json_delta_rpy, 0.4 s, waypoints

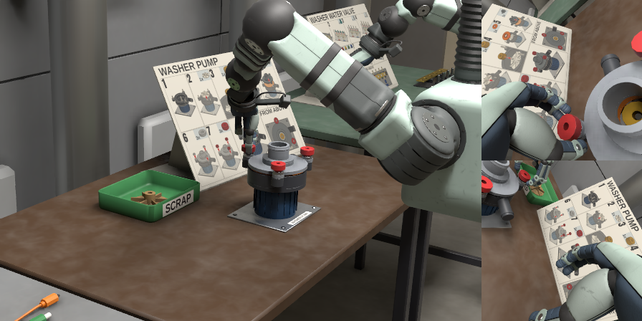R 406 -264 203, -3 2 -100, 87 49 -2, 60, tips 13 3 105, 20 76 106, 5 76 105, -9 34 55. L 499 10 136, -2 0 -100, -50 87 1, 35, tips 12 -16 105, 20 -63 105, 6 -64 105, -9 -34 55. Base. Camera -331 1405 643, 49 -81 -32, -85 -53 3

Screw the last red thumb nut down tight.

{"right": {"position": {"x": 0.3, "y": -0.5, "z": -0.2}, "thumb": {"thumb_x": 0.1, "thumb_y": 0.1, "thumb_z": 0.0}, "index": {"index_x": 0.0, "index_y": 0.2, "index_z": 0.0}, "middle": {"middle_x": 0.0, "middle_y": 0.2, "middle_z": 0.0}, "ring": {"ring_x": 0.0, "ring_y": 0.1, "ring_z": -0.2}}, "left": {"position": {"x": 0.9, "y": 0.1, "z": -0.2}, "rotation": {"roll": 0.8, "pitch": -0.5, "yaw": 56.1}, "thumb": {"thumb_x": 0.1, "thumb_y": 0.0, "thumb_z": 0.0}, "index": {"index_x": 0.0, "index_y": -0.3, "index_z": -0.1}, "middle": {"middle_x": -0.2, "middle_y": 0.6, "middle_z": 0.0}, "ring": {"ring_x": 0.0, "ring_y": -0.3, "ring_z": 0.6}}}
